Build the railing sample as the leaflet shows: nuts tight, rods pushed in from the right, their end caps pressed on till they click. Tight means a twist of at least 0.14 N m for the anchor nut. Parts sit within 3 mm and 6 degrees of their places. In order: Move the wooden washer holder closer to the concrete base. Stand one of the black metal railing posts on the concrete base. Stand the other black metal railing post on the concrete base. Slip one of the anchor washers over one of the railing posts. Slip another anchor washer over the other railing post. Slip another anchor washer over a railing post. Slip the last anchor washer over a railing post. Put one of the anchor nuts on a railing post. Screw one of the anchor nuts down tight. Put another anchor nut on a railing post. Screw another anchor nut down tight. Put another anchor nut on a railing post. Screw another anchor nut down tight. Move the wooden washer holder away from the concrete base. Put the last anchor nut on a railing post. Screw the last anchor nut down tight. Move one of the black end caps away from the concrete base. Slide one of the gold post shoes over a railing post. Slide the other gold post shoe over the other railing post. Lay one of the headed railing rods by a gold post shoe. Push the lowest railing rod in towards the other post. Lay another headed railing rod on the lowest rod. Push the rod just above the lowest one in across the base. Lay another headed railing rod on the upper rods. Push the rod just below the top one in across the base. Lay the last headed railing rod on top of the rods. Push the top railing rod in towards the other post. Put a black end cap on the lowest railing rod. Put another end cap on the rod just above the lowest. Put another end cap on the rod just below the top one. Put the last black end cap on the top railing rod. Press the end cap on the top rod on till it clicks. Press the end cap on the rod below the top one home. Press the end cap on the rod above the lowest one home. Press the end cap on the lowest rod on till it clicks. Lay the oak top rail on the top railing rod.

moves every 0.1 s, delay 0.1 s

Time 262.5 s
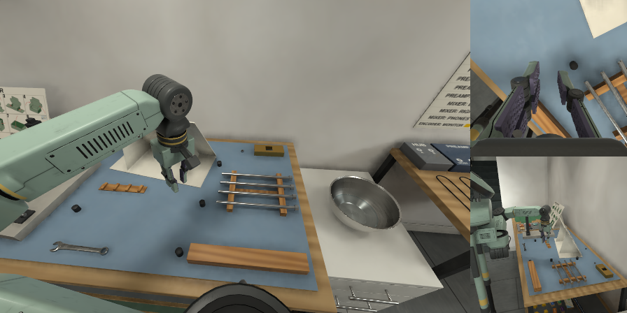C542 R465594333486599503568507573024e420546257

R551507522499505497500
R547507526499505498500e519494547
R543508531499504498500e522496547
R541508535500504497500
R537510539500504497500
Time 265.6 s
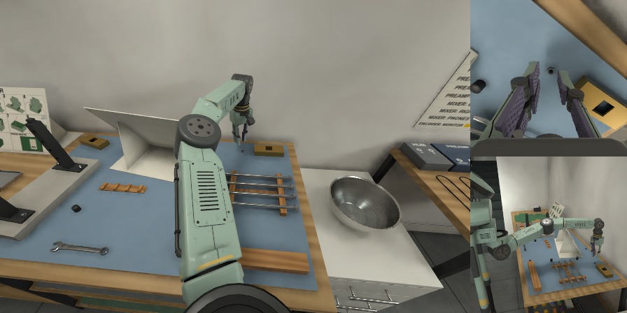C542 R509618417500600500586500551024e481558330

R500500500e508486498
Re507489498
hold
hold
hold
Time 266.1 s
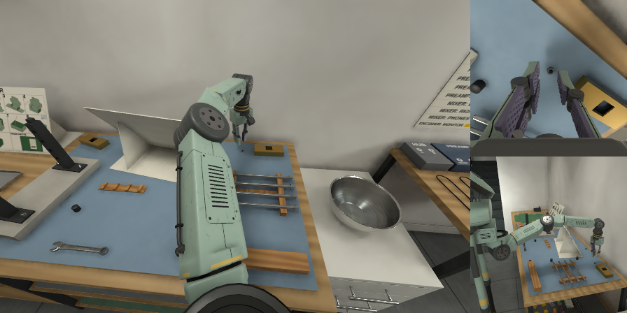C542 R509618416500600500586500551024e485552329

R501504499500495500500
R502509498500490500500e494506501
R503513497500486500500
R504516497500485500500
R505518497500490500500
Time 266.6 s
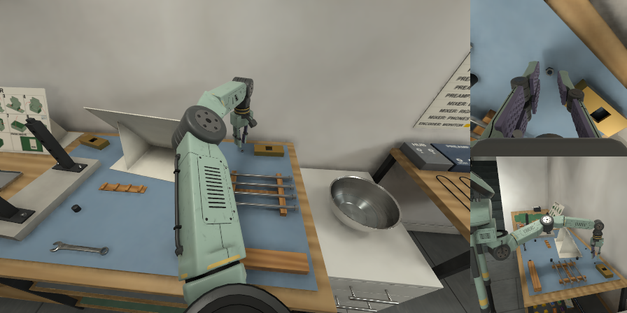C542 R510622416500600500579500562024e483554329

R504519497500495500500
R502515498
R501509499
R500505499
hold
